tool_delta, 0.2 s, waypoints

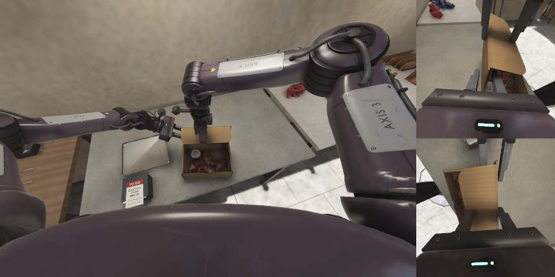R -29 509 357, 0 100 7, -4 -7 100, 56. L -106 561 381, 86 51 0, 0 1 -100, 28. Base. Head 0 57. Camera 1555, 0 84 54, 100 0 0

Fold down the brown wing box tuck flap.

R499500501500500500499 L485504463502496498522 B500500500 E499500
